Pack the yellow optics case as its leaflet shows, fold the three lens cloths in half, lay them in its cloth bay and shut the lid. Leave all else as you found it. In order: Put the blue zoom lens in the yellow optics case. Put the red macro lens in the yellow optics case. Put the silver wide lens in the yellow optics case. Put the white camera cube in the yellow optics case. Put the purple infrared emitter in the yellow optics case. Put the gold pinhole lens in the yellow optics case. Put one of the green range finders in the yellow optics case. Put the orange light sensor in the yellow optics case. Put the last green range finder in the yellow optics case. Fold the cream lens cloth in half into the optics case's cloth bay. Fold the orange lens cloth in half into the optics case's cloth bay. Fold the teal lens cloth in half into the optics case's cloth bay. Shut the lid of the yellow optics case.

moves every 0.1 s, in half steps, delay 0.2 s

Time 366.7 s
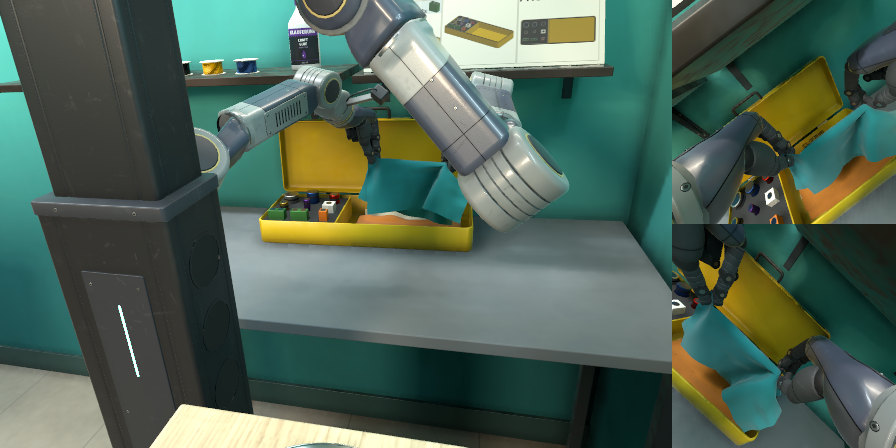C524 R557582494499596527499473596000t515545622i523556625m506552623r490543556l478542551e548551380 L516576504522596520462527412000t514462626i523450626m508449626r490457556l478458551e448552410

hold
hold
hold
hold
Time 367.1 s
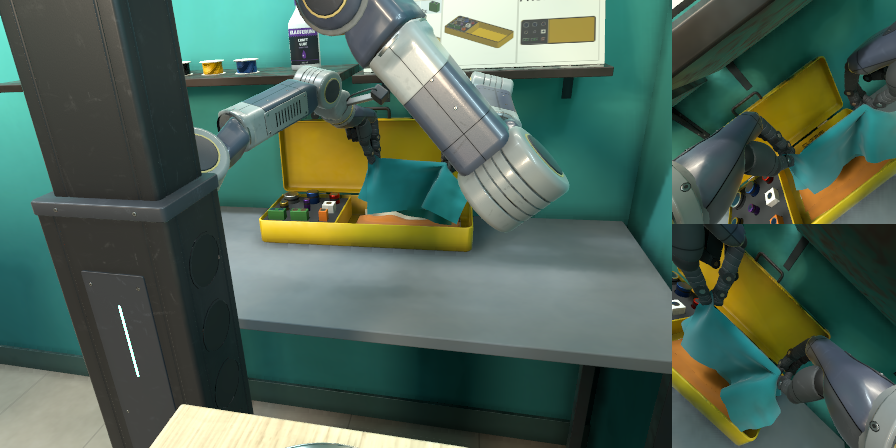C524 R557582494499596527499473596000t515545622i523556625m506552623r490543556l478542551e548551380 L516576504522596520462527412000t514462626i523450626m508449626r490457556l478458551e448552411

hold
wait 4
R498500497497500499500 L498502497498500501500
R497502495 L497504495
R496504493496500500500 L495508491496500500500
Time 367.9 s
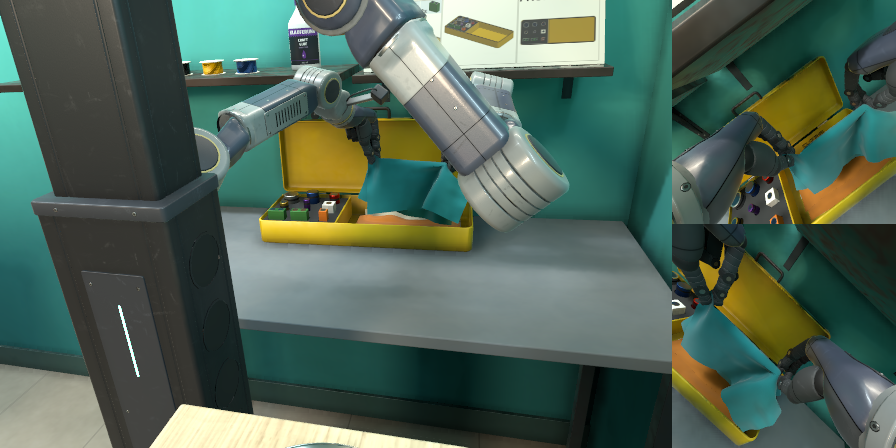C524 R557582494499596527499473596000t515545622i523556625m506552623r490543556l478542551e548551380 L516576504522596520462527412000t514462626i523450626m508449626r490457556l478458551e448552411

R496506489494500501500 L493512488494500501500
R496508484493498499500 L494516485493500504500
R495510482491498500500 L493518483491500505500
R494512485491500500500 L493520483490500503500e497504502
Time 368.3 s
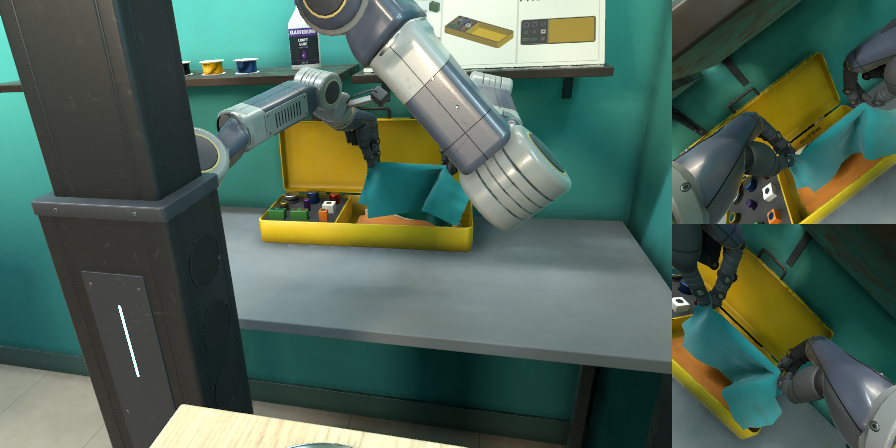C524 R556583493499597523499477597000t515545622i523556625m506552623r490543556l478542551e548551380 L516578502521596517462524411000t514462626i523450626m508449626r490457556l478458551e448552410

R495514487491500500500 L494520485492500502500
R494516490493500499500 L494522490493500504500
R496520493494500501500 L496524493495500503500
R496524497494500501500 L496526497494500501500
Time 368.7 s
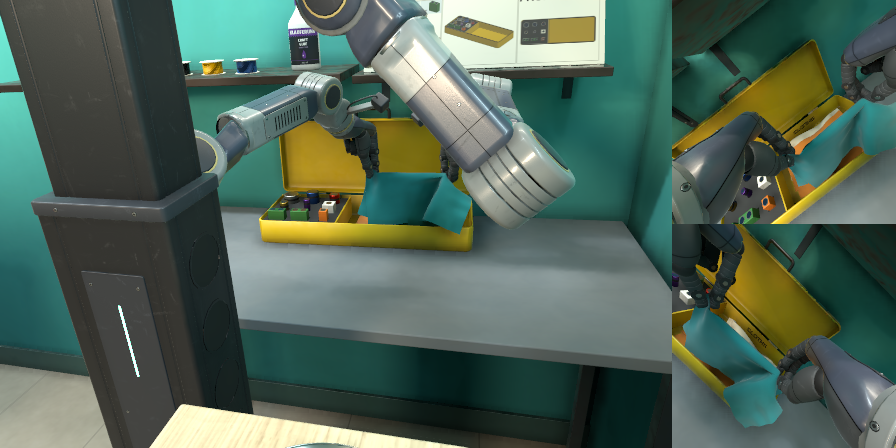C524 R556586489499599517498483599000t515545622i523556625m506552623r490543556l478542551e549550379 L515583499518598511461517409000t514462626i523450626m508449626r490457556l478458551e447552410

R496524500 L497526499
R497522506 L497524506
R500518512500500500500 L497522511
R498516517 L497520515
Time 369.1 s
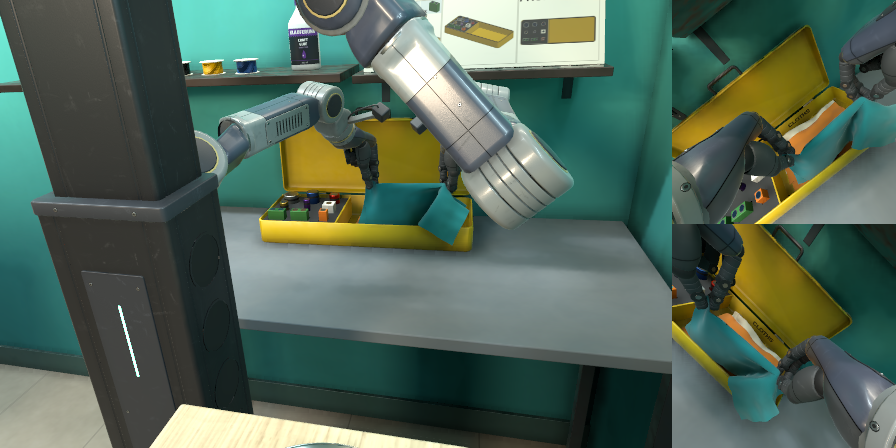C524 R555592489498599513498487599000t515545622i523556625m506552623r490543556l478542551e549550380 L515589498516598507461513409000t514462626i523450626m508449626r490457556l478458551e447553410

R499516519503500501500 L499520519502500499500
R499514519504500500500 L499518519504500500500
R497512520504500500500 L499514519506500499500
R498512522504500500500 L498512522
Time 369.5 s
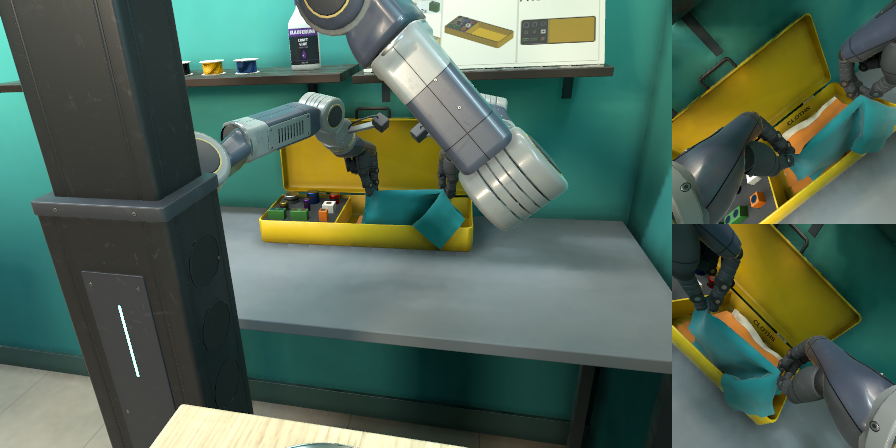C524 R555596492497599513498487599000t515545622i523556625m506552623r490543556l478542551e549552383 L515594501517598507461513409000t514462626i523450626m508449626r490457556l478458551e447554413

R498510522506502499500 L497512523503500498500
R498510522504502500500 L498512524505498497500
R498510522504500500500 L499512523506498499500
R498510522504500500500 L499512523504500500500
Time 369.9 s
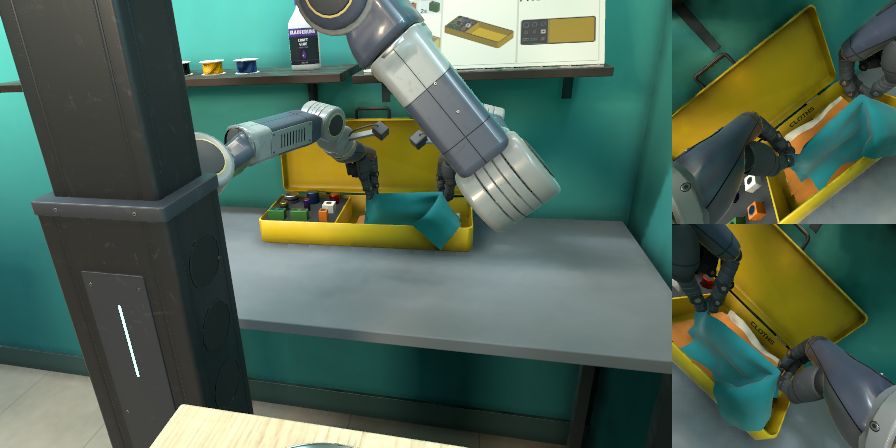C524 R555599497498599517499483599000t515545622i523556625m506552623r490543556l478542551e548554386 L515597506517598510461516409000t514462626i523450626m508449626r490457556l478458551e447555416

R498510522504500500500 L498512522503500498500
R498512522506500499500 L497512523505500497500
R498512522506502499500 L498514522505500497500
R497512520504502500500 L497516520505498497500
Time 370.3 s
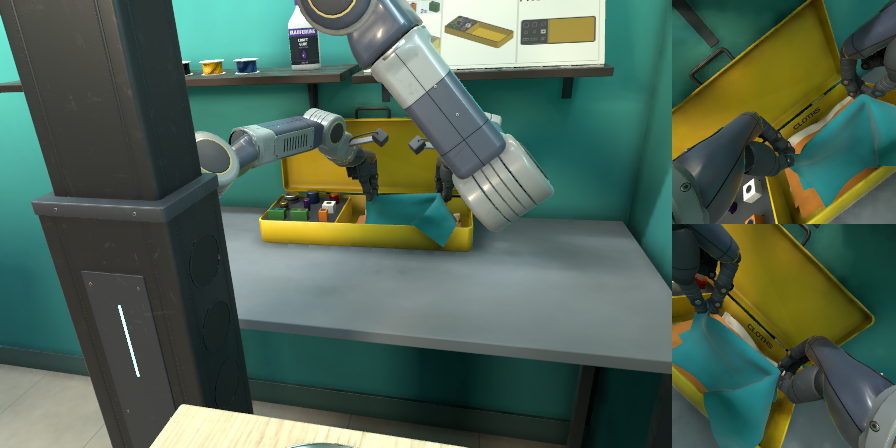C524 R555602503497598520499480598000t515545622i523556625m506552623r490543556l478542551e548556390 L515600512518597514462520410000t514462626i523450626m508449626r490457556l478458551e448555419

R497514520504500500500 L496516518505498497500
R497516520504500500500 L495516519506500499500
R497514520504502500500 L496518521506500499500
R495514519506502499500 L496518521505500497500
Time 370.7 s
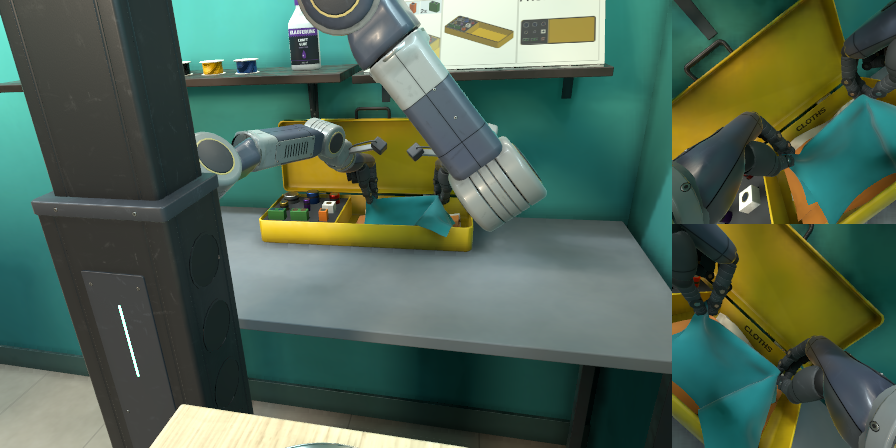C524 R556605508498597523499477597000t515545622i523556625m506552623r490543556l478542551e548557394 L515604517520597517463524410000t514462626i523450626m508449626r490457556l478458551e448556422

R495516519506500499500 L495516519507498496500
R495516519504500500500 L496516518507498496500e497506515
R498516517504502500500 L497518515505500497500
R497516515504502500500 L495520516506500499500
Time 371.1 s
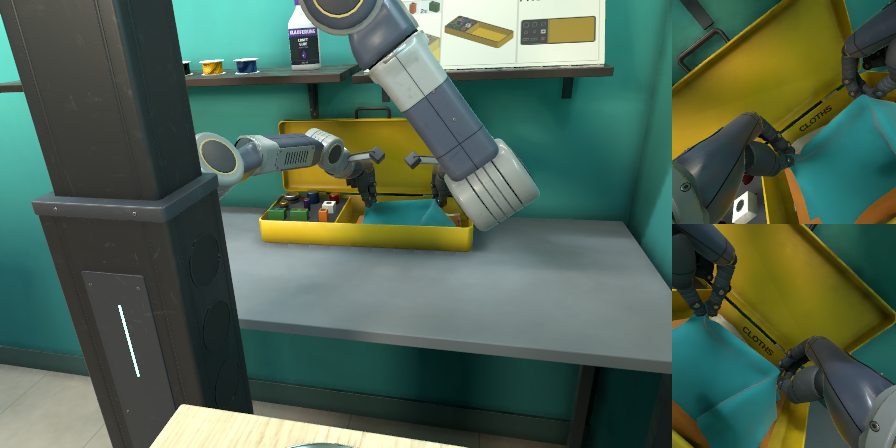C524 R555609513498596527500473596000t515545622i523556625m506552623r490543556l478542551e547558397 L515608522521595522464528411000t514462626i523450626m508449626r490457556l478458551e448557425

R494518515504502500500 L494520515506498499500
R495516512504500500500 L493518513
R494512510504500500500 L494514510503498498500
R498508508 L495510507
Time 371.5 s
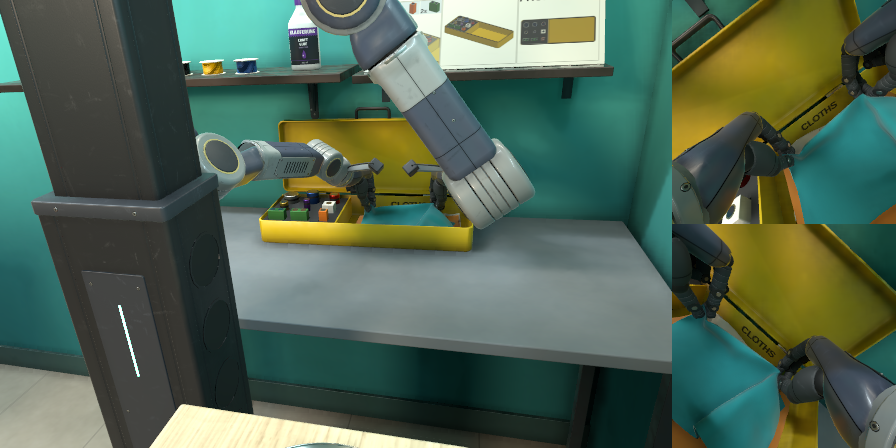C524 R555613517498595530501470595000t515545622i523556625m506552623r490543556l478542551e547559401 L514613526522594526465533412000t514462626i523450626m508449626r490457556l478458551e448557428

R496504505502500499500 L497506504503500498500
R498502501502500499500
R497500499
hold
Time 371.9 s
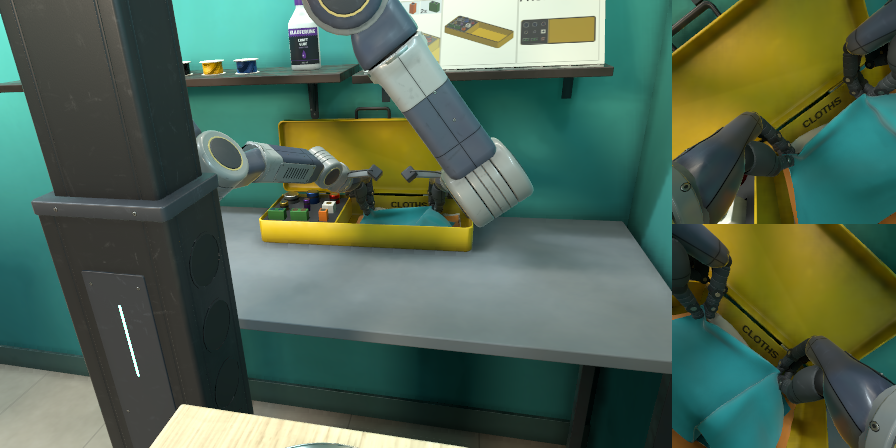C524 R554615519498595532501468595000t515545622i523556625m506552623r490543556l478542551e547559402 L514615528523593528466535413000t514462626i523450626m508449626r490457556l478458551e449557429

hold
Rt502507497i499494498m500498499l500500501 Lt502479492i498509496m498508495r500500501l500500501
Rt501499500i500499499m500503500r500499504 Lt501490496i500499500m499500497r500502503
Rt500489502i500505500m501509502r501497506l501498504 Lt501503498i500493499m499491498r500501505l501501504
Rt500486503i500507501m501511502r500499505l501497507 Lt500508499i499492499m499489499r500501505l501502505
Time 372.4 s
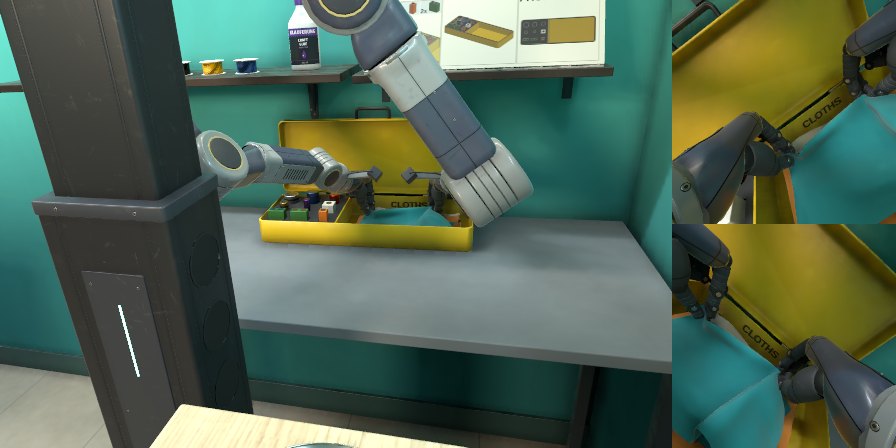C524 R554616519498595532501468595000t515545622i523556625m506552623r489543556l478542551e547559403 L514615528523593529466535413000t515462626i524449626m507448626r490457557l478458551e449557429

Rt500487503r500500502 Lt500510500i500488499m499490500r500501504
Rt500494501r500500502l500499504 Li500491500m500495501r500500502
Rr500500502 Lt500502500i501496500r500500502l500500502
Rr500500502 Lr500500502
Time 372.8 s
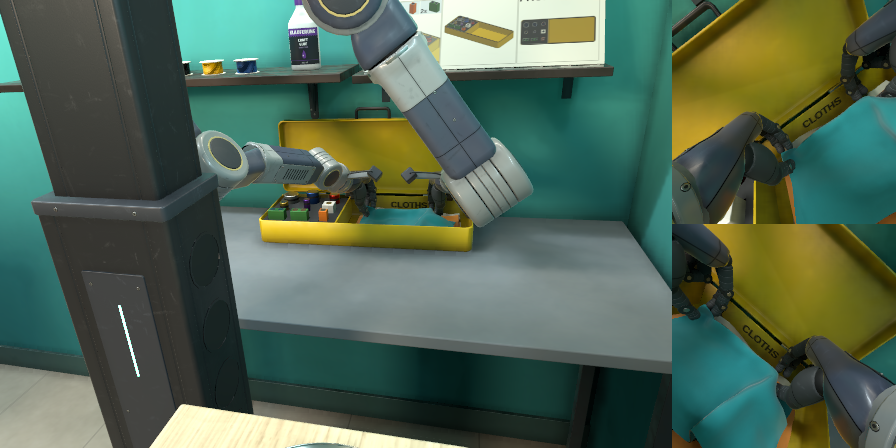C524 R554616519498595532501468595017t515531625i523563626m507563625r490541562l479539558e547559403 L514615528523593529466535413017t515469624i523438625m506437625r490459562l479460556e449557429

Rr500500502 Lm500501500r500500502l500500502
hold
Lr500501501
Rr500499501 Lr500501501l500501501
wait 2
R499494498 L497496499l501500500
R498490497 L497492499
R500486496 L496488497501500502500
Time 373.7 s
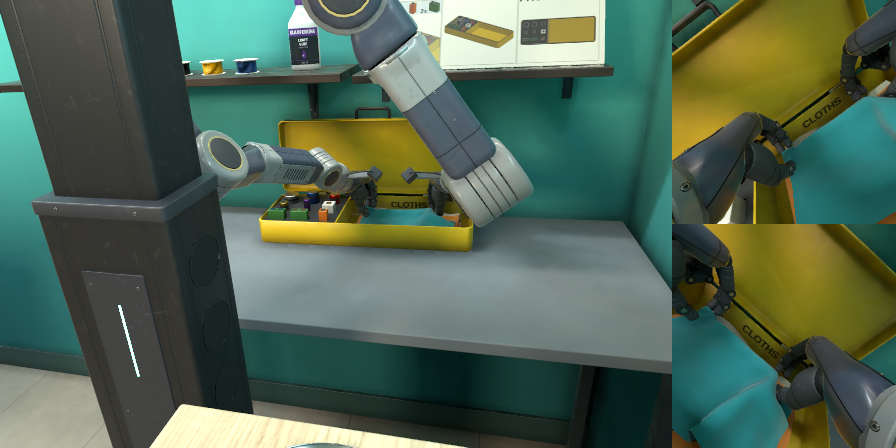C524 R554616519498595532501468595018t515530624i523563626m507564625r490540566l478539559e547559403 L514615528523593529466535413018t515470624i524436625m506437625r490460566l478461560e449557429

R500484496503500501500 L495484496
R501478493 L496480493502498499500
R500476491503502501500 L495480491
R499478487503502501500 L494478490501498502500
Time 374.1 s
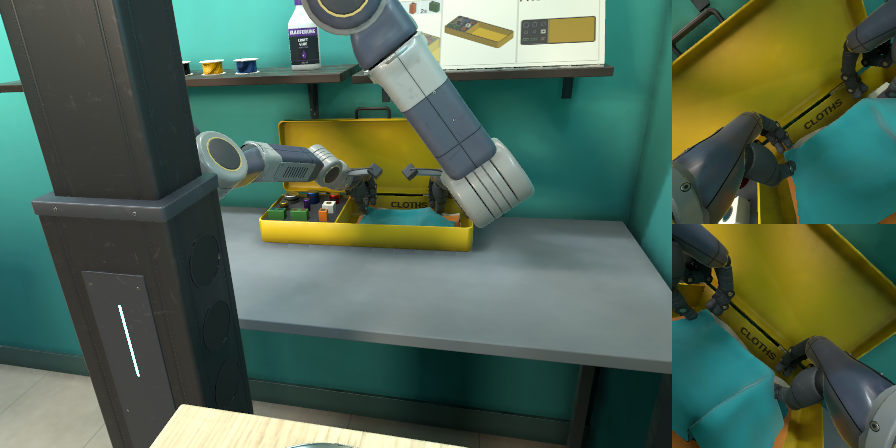C524 R555613518498594533501467594018t515530624i523563626m507564625r490540566l478539559e548559401 L513613528522593529466535413018t515470624i524436625m506437625r490460566l479461560e449557428

R497480483504502503500 L495480487501496502500
R498480480504502503500 L496482484503496501500
R498480480503502501500 L496482484
R497482483503502501500 L496486484501498502500
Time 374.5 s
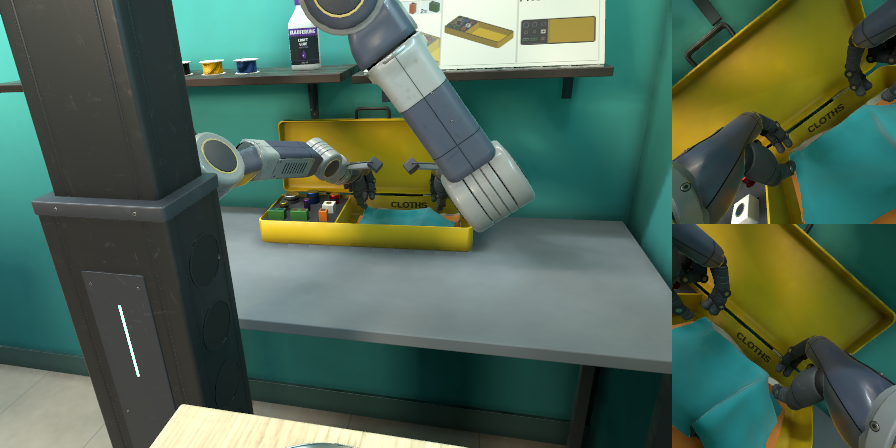C524 R555609516497594535503465594018t515530624i523563626m507564625r490540566l478539559e546559397 L513609526521593530468536412018t515470624i524436625m506437625r490460566l479461560e448557425

R497486486 L496488489
R499490489501502502500 L497490490500498500500
R501494493 L497492495
R498496497 L498496497
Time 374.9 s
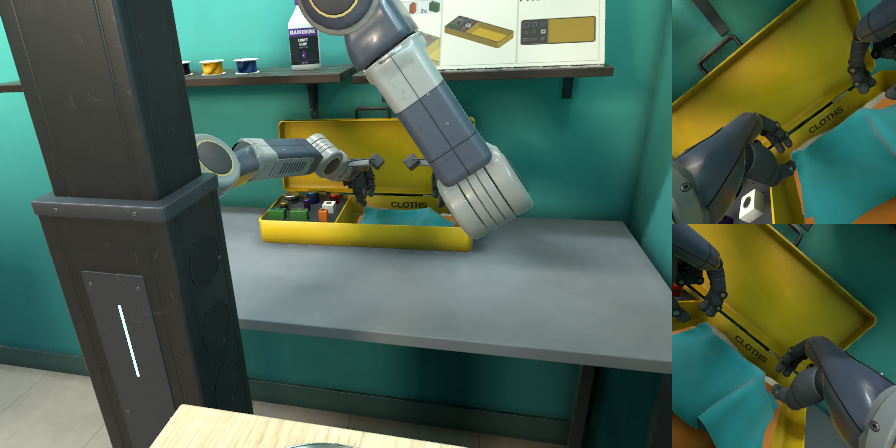C524 R555605512497593537504463593018t515530624i523563626m507564625r490540566l478539559e544560393 L512606523520593532469537412018t515470624i524436625m506437625r490460566l479461560e447557421

hold
hold
R498500497 L499500498
R496502493 L500502496
R494506490500498500500 L499506494
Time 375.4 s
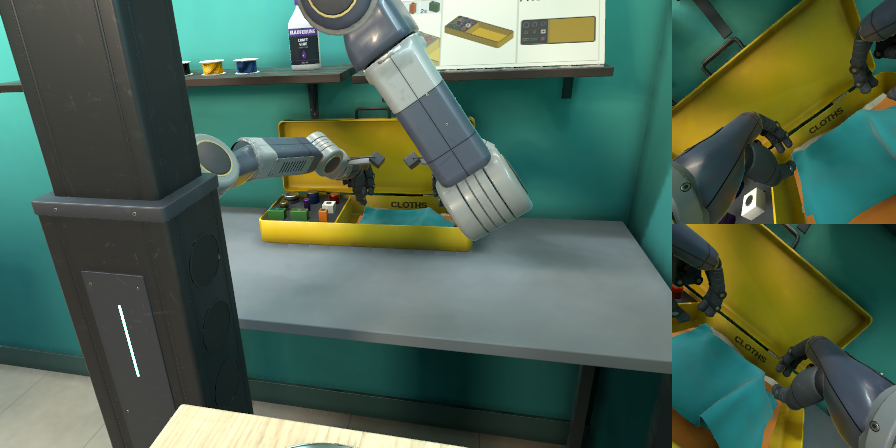C524 R555604512497593537505463593018t515530624i523563626m507564625r490540566l478539559e544560392 L512605522519593532469537412018t515470624i524436625m506437625r490460566l479461560e447556421

R489508485 L501510493
R489512481501498502500 L500514491501502497500
R487514480501498502500 L500514491
R488514479500498500500 L501516490499502498500
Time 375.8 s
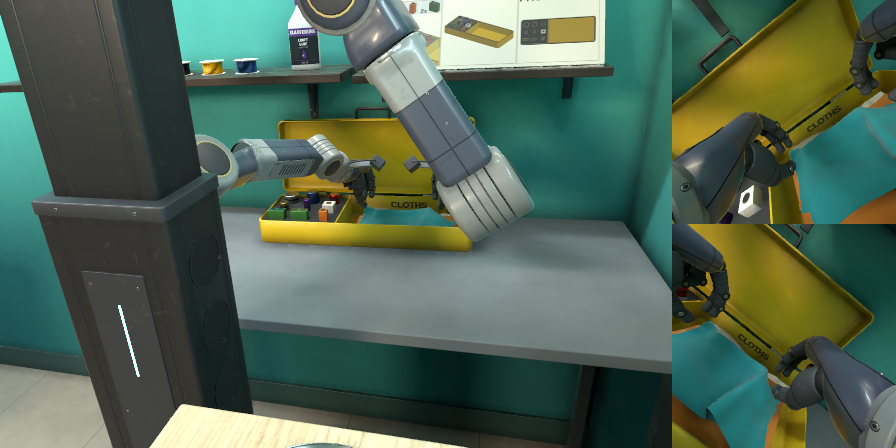C524 R554606509496593537505463593018t515530624i523563626m507564625r490540566l478539559e543559390 L513607521519593532469537412018t515470624i524436625m506437625r490460566l479461560e447557420

R487514480501496502500 L501516490
R489516481 L500516491500502500500
R490516483498498501500 L500518491
R492518486498498501500 L501518493501502497500
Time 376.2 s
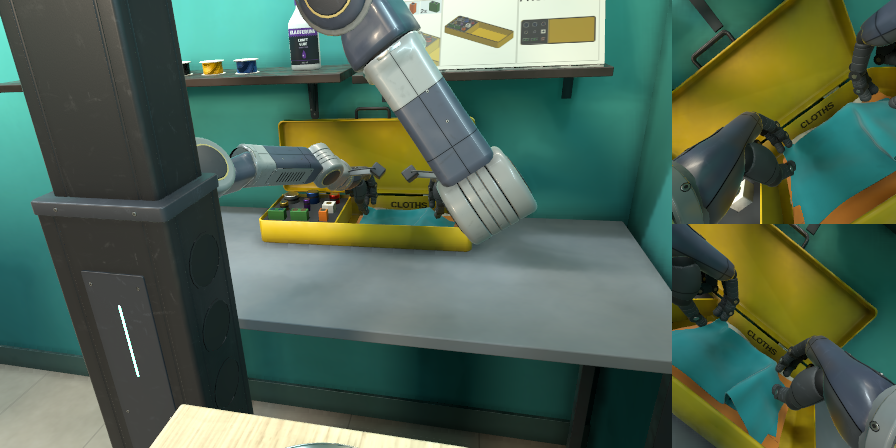C524 R552609505494592538503462593018t515530624i523563626m507564625r490540566l478539559e543558387 L513611519521593531468537413018t515470624i524436625m506437625r490460566l479461560e446558420

R495522491500498500500 L500516496
R497520495 L498514497
R496516497 L497512499
R497512499 L497508499
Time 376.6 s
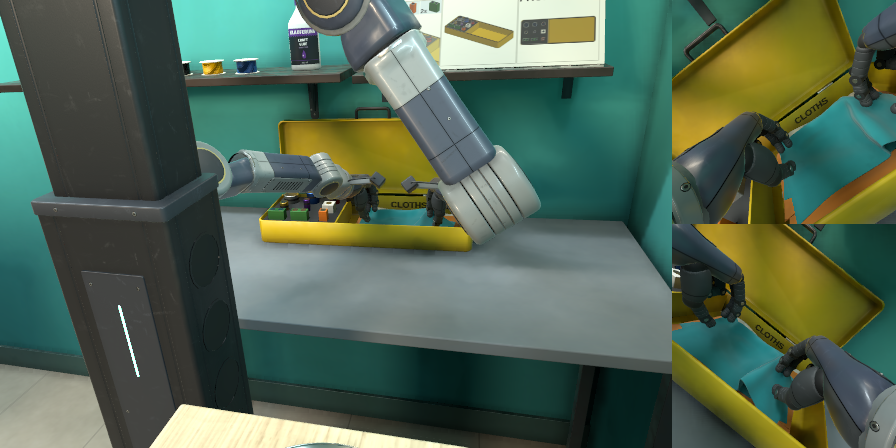C524 R550614502493593537502463593018t515530624i523563626m507564625r490540566l478539559e543557385 L514615518522592531467537413018t515470624i524436625m506437625r490460566l479461560e444559421

R498508501 L499506498
hold
hold
hold
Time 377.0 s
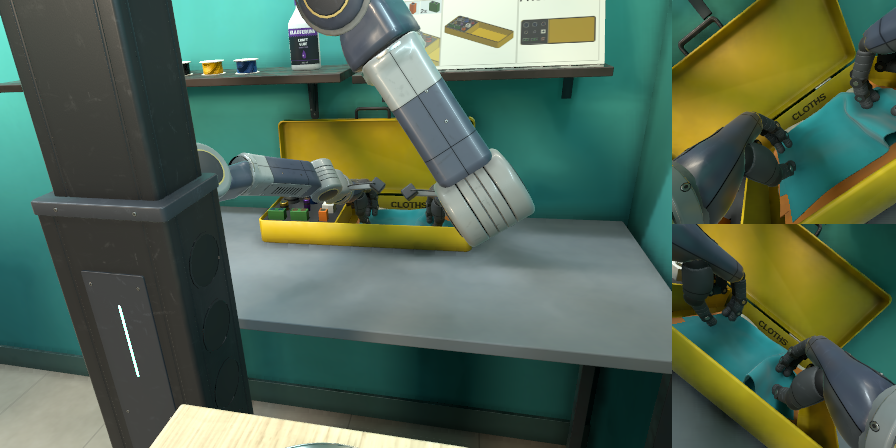C524 R550617502493593537502463593018t515530624i523563626m507564625r490540566l478539559e542559386 L514617518522592531467537413018t515470624i524436625m506437625r490460566l479461560e443560422

L497498502
R502498499 L497498504
R504498500 L497498506
R505498502 L498498508500502500500
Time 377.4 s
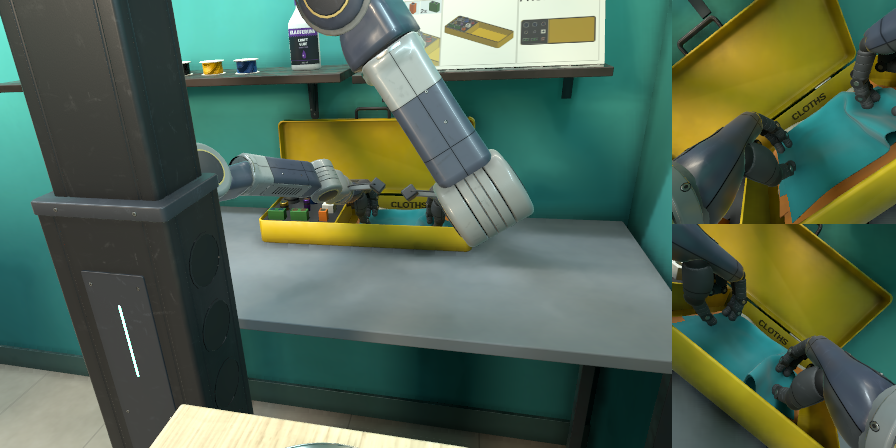C524 R550617502493592537502463593018t515530624i523563626m507564625r490540566l478539559e542559386 L514617518522592531468537413018t515470624i524436625m506437625r490460566l479461560e443560422

R507500501 L496498509
R507500501 L495498507
R504498500 L496498505
R502498499500500500500 L497498504
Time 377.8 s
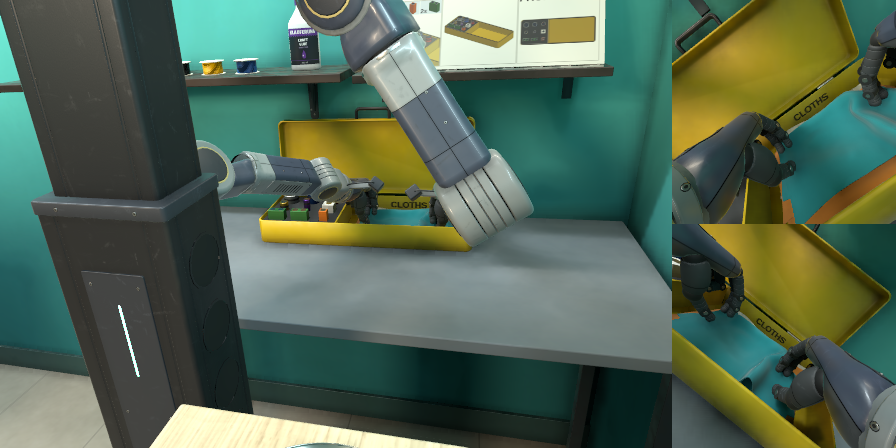C524 R552618503493593537502463593018t515530624i523563626m507564625r490540566l478539559e542559387 L513617520523592531467537413018t515470624i524436625m506437625r490460566l479461560e445559423

R502498499
hold
hold
hold
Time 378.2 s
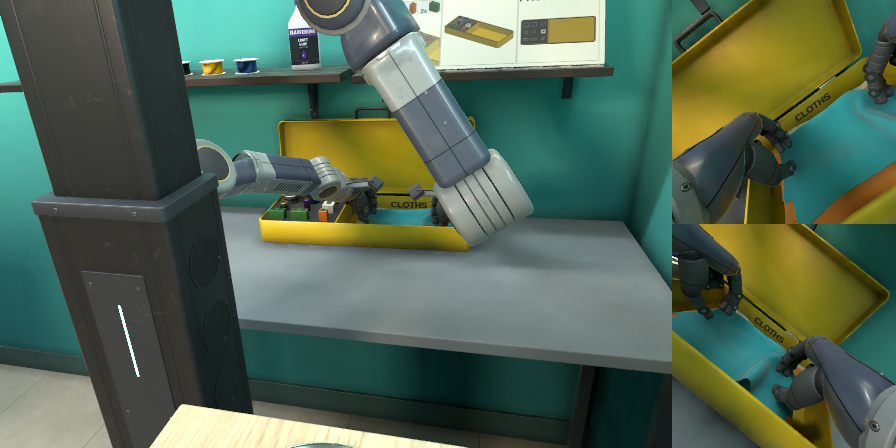C524 R553617503493593537502463593018t515530624i523563626m507564625r490540566l478539559e542559387 L513617521523592531467537413018t515470624i524436625m506437625r490460566l479461560e445559424

hold
R500498500 L497500499
R504498503 L496502497
R504498503 L498502497
R504498503 L498502497
R505500502 L498502497498500501500
R503500501
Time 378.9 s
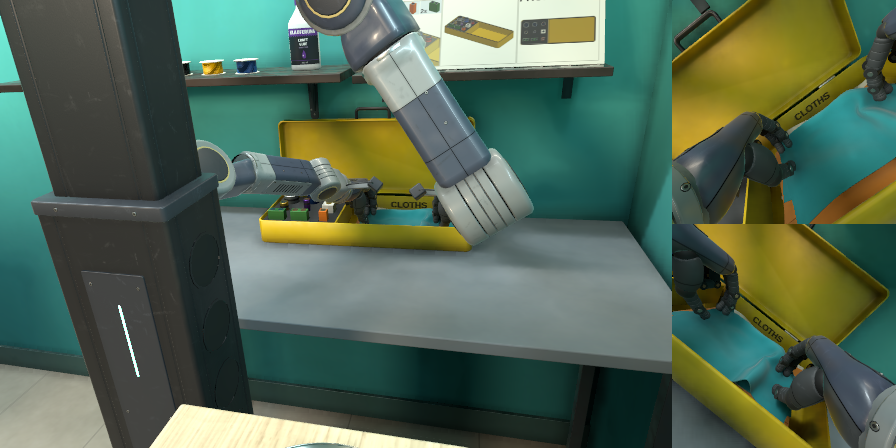C524 R554617503493593537502463593018t515530624i523563626m507564625r490540566l478539559e542559388 L513618521523592531467537413018t515470624i524436625m506437625r490460566l479461560e445559424

R503498501
R500498500500500500500 L497500499
R499498498
Lt501501500
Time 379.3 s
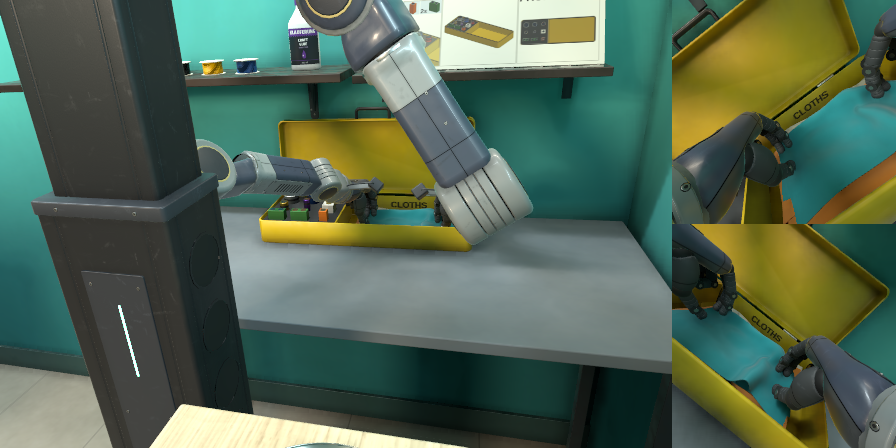C524 R555618504493593537502463593018t515530624i523563626m507564625r490540566l478539559e543559389 L513618520522593530467536413018t515469624i524436625m506437625r490460566l479461560e445559424

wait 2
Lt500501501
L497498502
L496498505
L497500506502498499500
L498500508
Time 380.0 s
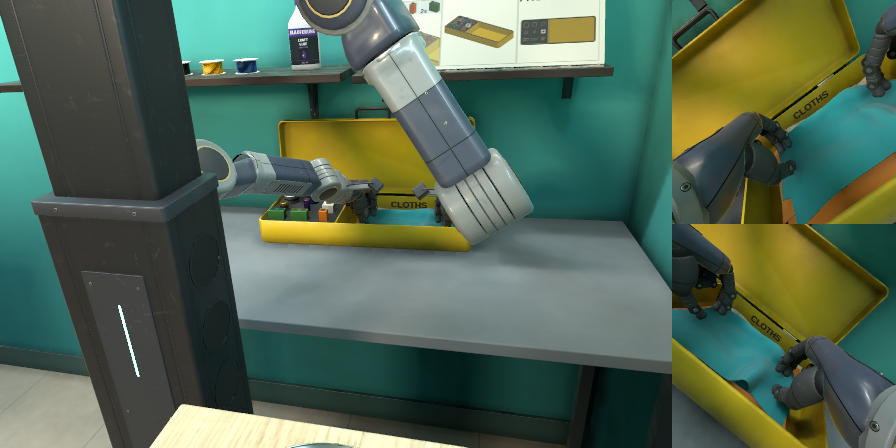C524 R555618504493593537502463593018t515530624i523563626m507564625r490540566l478539559e543559389 L513618521522593530467536413018t515469625i524436625m506437625r490460566l479461560e445559424

L496500509
hold
L497500502
L497500502
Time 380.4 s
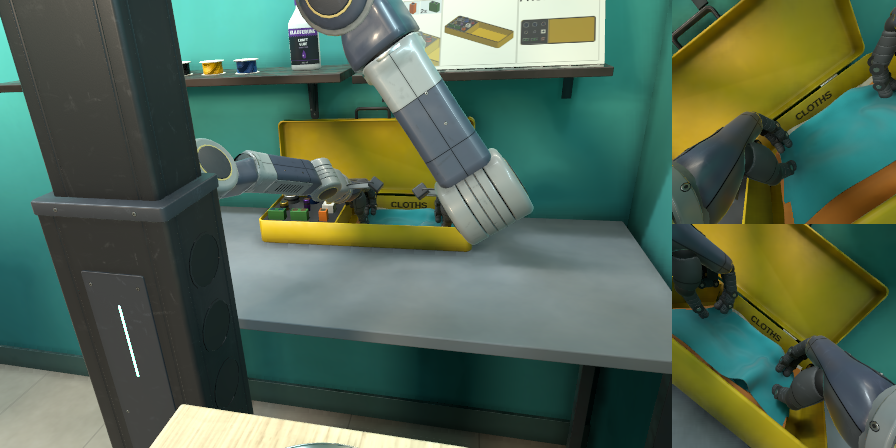C524 R555618504493593537502463593018t515530624i523563626m507564625r490540566l478539559e543559389 L513618522522592531467537413018t516470625i524436625m506437625r490460566l479461560e446559425

hold
Lt499501499
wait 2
Lt499500500i500499501
L497498502t500495499i499501500m500503499r500500499l500500499
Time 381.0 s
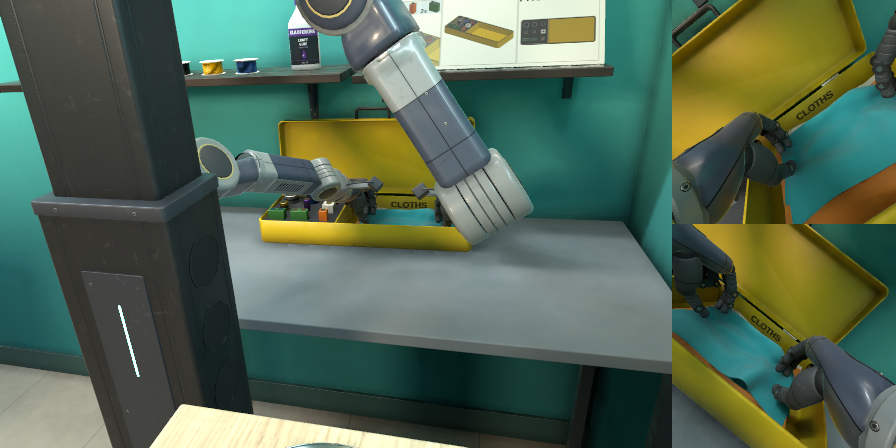C524 R555618504493593537502463593018t515530624i523563626m507564625r490540566l478539559e543559389 L513618523522592531467537413018t516470624i524436625m506437625r490460566l479461560e446559426

L498498505t500490498i499504499m500505498r500500497l500500497
L499498507t500489497i499505498m500505498
L499498507502502499500t500494499i500503499r500500497l501500497
L498498505t500500501i500500501r500500497
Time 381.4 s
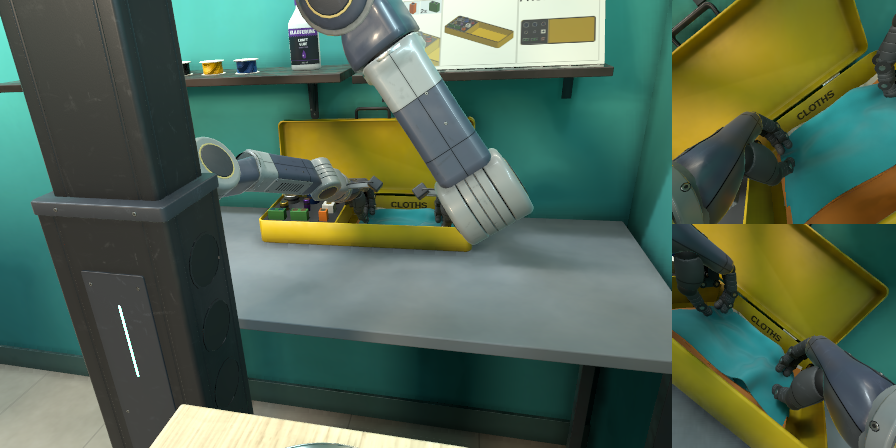C524 R555618504493593537502463593018t515530624i523563626m507564625r490540566l478539559e543559389 L513618524522592531467537413009t516463623i523439624m506441624r490460564l479461558e446559426

L497498504t499510503i501496502m500495502r500500502l500500502
L499496503r500500502l500500502
Lr500500502
Lt500504501r500500502l500500502
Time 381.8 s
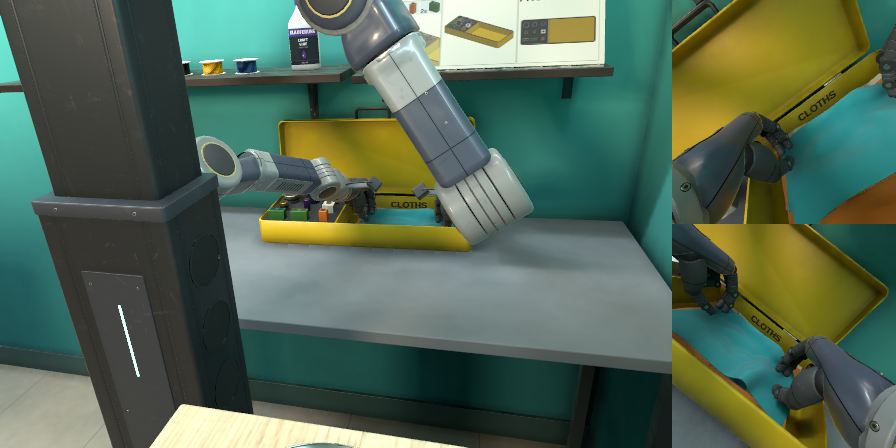C524 R555618504493593537502463593018t515530624i523563626m507564625r490540566l478539559e543559389 L513618525522592532467538414011t515465624i524438625m506439624r490460563l479461557e447559427

Lm500499500
Lt500503500
Lt500503500
R497494499e510494501 L497496499t500503500
R497490499 L496490497
R497484499 L496482497e497500495
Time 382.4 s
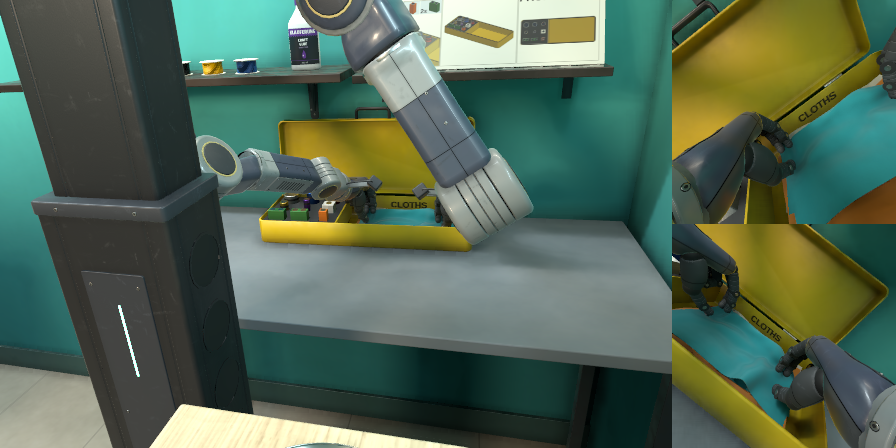C524 R555618504493593537502463593018t515530624i523563626m507564625r490540566l478539559e543559389 L513618525523592532467538414017t515469624i524437626m506437625r490460566l479461559e447558427

R499480498 L498478497e498500492
R499474498 L496472493502498499500t500499500
R498470501503502501500 L492468491
R497468502504504500500 L490468487502498499500
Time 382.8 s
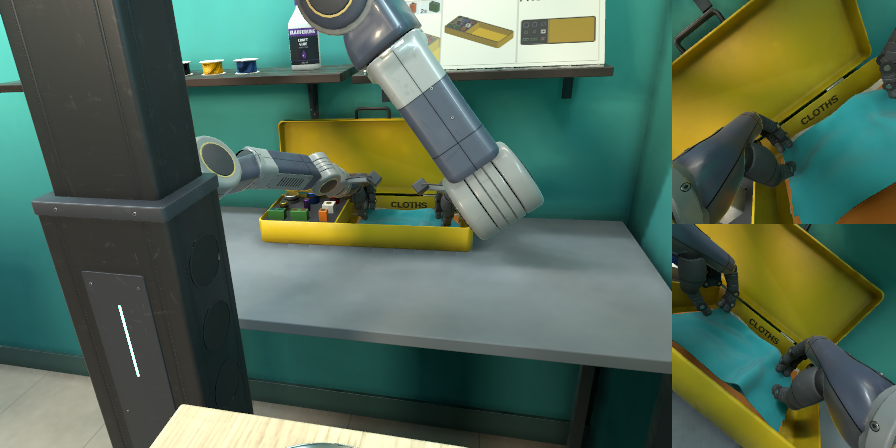C524 R555615504493593537502463593018t515530624i523563626m507564625r490540566l478539559e545557388 L513615525523592532467538414019t515471624i524437626m506437625r490460566l479461559e447558426

R494470501504504500500 L489470485
R496470500504504500500 L491470484503498501500
R497470502505506497500 L489470485503496501500
R497474502505506497500 L492472486503496501500
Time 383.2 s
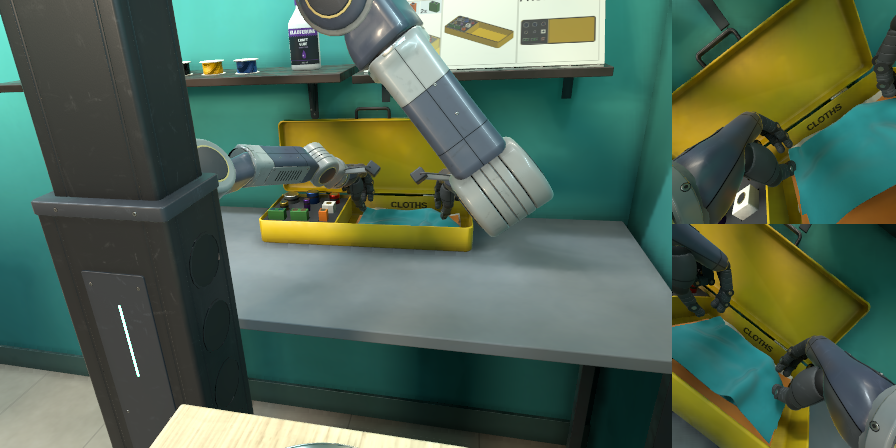C524 R555608504493592540504461592018t515530624i523563626m507564625r490540566l478539559e547555386 L512608523523592533468539414018t515470624i524436626m506436625r490460566l479461559e445558421

R496478500504504500500 L493478488
R496482500 L495484491
R497488499 L495490496
R497494499502500499500 L496494497502500499500
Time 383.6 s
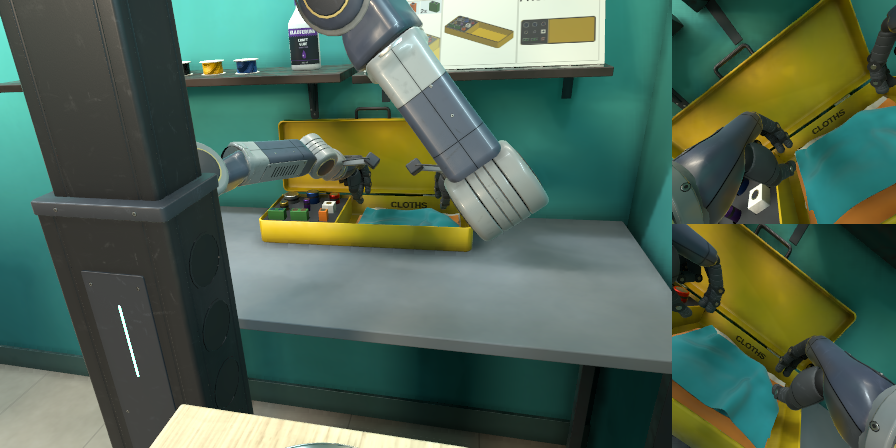C524 R555603505496590543507457590018t515530624i523563626m507564625r490540566l478539559e545556384 L510603520521591535470540414018t515470624i524436626m506436625r490460566l479461559e444558417

hold
hold
R494494501502502499500 L493494495m500499500
R488488502506502499500 L483488491502498499500t500502500i500497500m500497500
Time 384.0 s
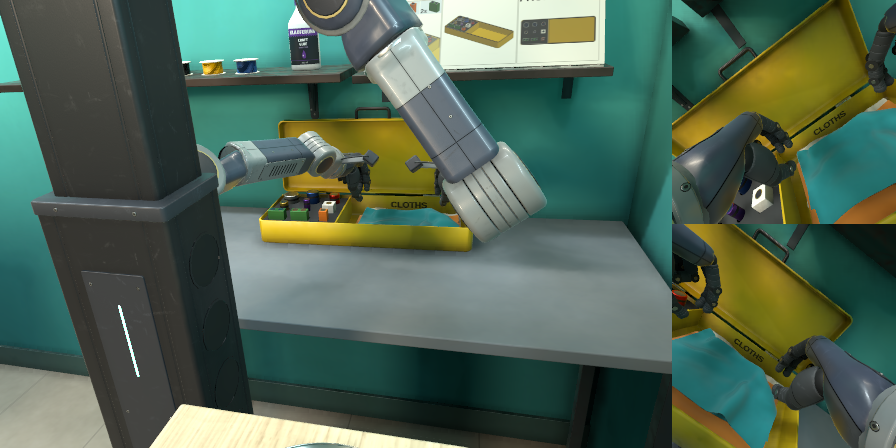C524 R555601505496590544507456590018t515530624i523563626m507564625r490540566l478539559e544556384 L510601519522591536470541414018t515470624i524436626m506436625r490460566l479461559e443558417

R481480504511502499500 L473482485504498500500
R478472506512504498500 L466476480506500499500t500504500i500496500m500497500
R470466508516504496500 L456472474508500498500t500504500i500497500m500497500e440522479
R466460510520506495500t500499500i500501500 L447470470508500498500t500504500i500497500m500497500e417532487
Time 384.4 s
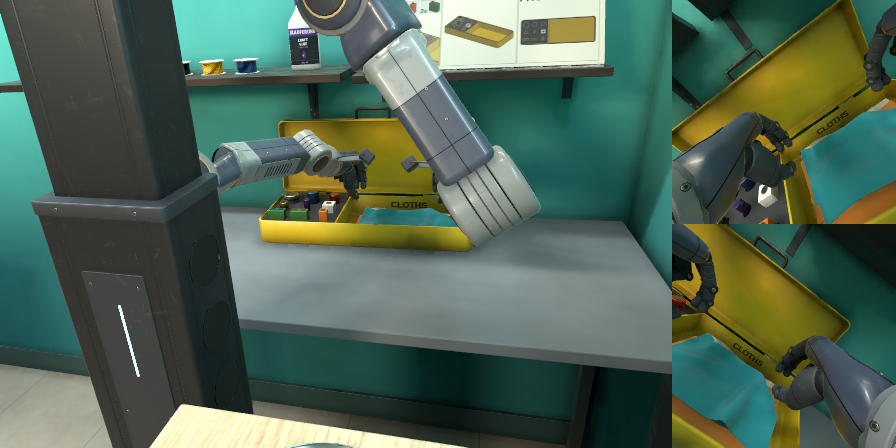C524 R553599506498588548508452588018t515530624i523563626m507564625r490540566l478539559e542557383 L507599518521590538471543414022t515471624i524434626m506434625r490460566l479461559e440559414

R465458511520506495500 L443474468508500498500e401534496
R465458511522506494500 L442480466508502498500t500502500i500498500m500498500e407522493
R463460512522506494500 L439484465508502498500e425504473
R462460514520506495500 L439486465508500498500e448486451
